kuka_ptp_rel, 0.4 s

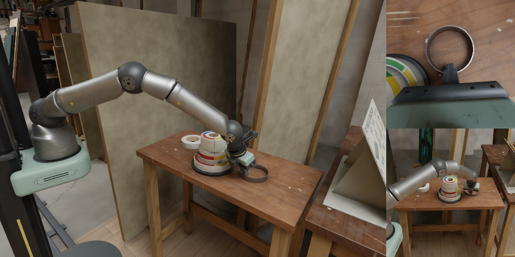R joints 49 63 14 64 7 35 132, 630 -449 25, 43 -1 -90, -3 -100 0, 0. Torso joints 519. Base. Camera 27 -936 502, 54 76 -36, 81 -58 0

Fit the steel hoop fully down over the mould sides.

PTP_REL {A1 -0.12, A2 0.13, A3 -0.06, A4 -0.23, A5 0.01, A6 0.08, A7 0.07}
